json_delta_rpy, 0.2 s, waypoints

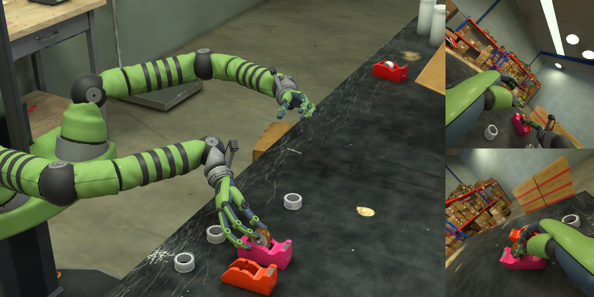R 884 -70 67, 89 5 -46, 3 -100 -4, 33, tips 22 55 144, 24 88 145, 6 117 144. L 753 227 190, 0 -99 -10, -94 4 -34, 50, tips 19 -60 144, 25 -124 139, 6 -126 144. Camera 1527 -1199 986, -49 73 -48, 84 54 -3

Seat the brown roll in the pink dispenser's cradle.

{"right": {"position": {"x": -0.2, "y": -0.1, "z": -6.2}, "rotation": {"roll": 0.1, "pitch": 0.0, "yaw": 0.0}, "grip": 0.15, "thumb": {"thumb_x": 0.3, "thumb_y": 3.8, "thumb_z": -1.0}, "index": {"index_x": -0.6, "index_y": -3.8, "index_z": -0.1}, "middle": {"middle_x": 0.0, "middle_y": 0.2, "middle_z": 0.0}}, "left": {"position": {"x": 0.0, "y": 0.1, "z": 0.0}, "thumb": {"thumb_x": 0.4, "thumb_y": -0.3, "thumb_z": -0.1}, "index": {"index_x": -0.1, "index_y": 0.0, "index_z": 0.0}, "middle": {"middle_x": -0.7, "middle_y": 0.6, "middle_z": -0.4}}}
